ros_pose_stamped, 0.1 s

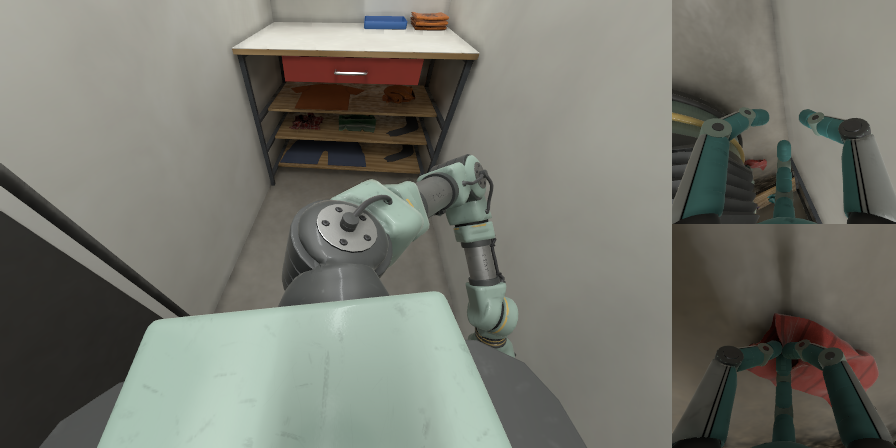R 90 -432 31, 5 -5 -100, 67 -74 7, 1, tips 0 -11 144, 6 3 142, -6 3 142. L 434 155 350, 27 -32 -91, 96 21 21, 40, tips 0 28 147, 24 -14 146, -24 -14 146. Base. Head 84 48. Camera 31 78 1049, 7 66 -74, 99 -11 0
right_pose: {position: {x: 0.0898, y: -0.4318, z: 0.0312}, orientation: {x: 0.932, y: 0.360, z: 0.015, w: 0.033}}
right_gripper: {position: 0.0006}
right_thumb: {thumb_x: 0.0000, thumb_y: -0.0115, thumb_z: 0.1441}
right_index: {index_x: 0.0060, index_y: 0.0026, index_z: 0.1425}
right_middle: {middle_x: -0.0062, middle_y: 0.0032, middle_z: 0.1423}
left_pose: {position: {x: 0.4338, y: 0.1554, z: 0.3504}, orientation: {x: 0.628, y: 0.747, z: -0.038, w: 0.213}}
left_gripper: {position: 0.0401}
left_thumb: {thumb_x: 0.0000, thumb_y: 0.0282, thumb_z: 0.1466}
left_index: {index_x: 0.0244, index_y: -0.0138, index_z: 0.1464}
left_middle: {middle_x: -0.0243, middle_y: -0.0139, middle_z: 0.1461}
base: {forward: 0.0000, left: 0.0000, turn_left: 0.000}
head: {pan: 1.465, tilt: 0.839}

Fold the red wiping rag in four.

right_pose: {position: {x: 0.0899, y: -0.4318, z: 0.0423}, orientation: {x: 0.933, y: 0.359, z: 0.016, w: 0.033}}
right_gripper: {position: 0.0172}
right_thumb: {thumb_x: 0.0000, thumb_y: 0.0096, thumb_z: 0.1308}
right_index: {index_x: -0.0179, index_y: -0.0101, index_z: 0.1230}
right_middle: {middle_x: 0.0176, middle_y: -0.0107, middle_z: 0.1222}
left_pose: {position: {x: 0.4339, y: 0.1554, z: 0.3504}, orientation: {x: 0.628, y: 0.747, z: -0.037, w: 0.213}}
left_index: {index_x: 0.0244, index_y: -0.0145, index_z: 0.1463}
left_middle: {middle_x: -0.0245, middle_y: -0.0138, middle_z: 0.1461}
base: {forward: 0.0001, left: 0.0001, turn_left: 0.000}
head: {pan: 1.464, tilt: 0.840}
